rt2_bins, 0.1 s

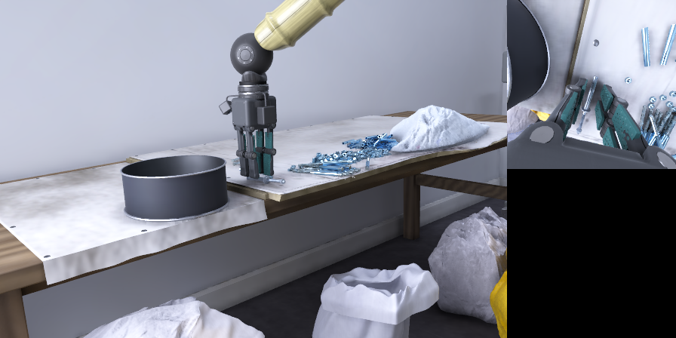R 967 -191 651, 1 0 -100, -70 -71 -1, 26. Camera 847 831 867, 12 -97 -21, -99 -11 -6

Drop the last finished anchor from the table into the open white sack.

0 128 128 125 128 128 128 195
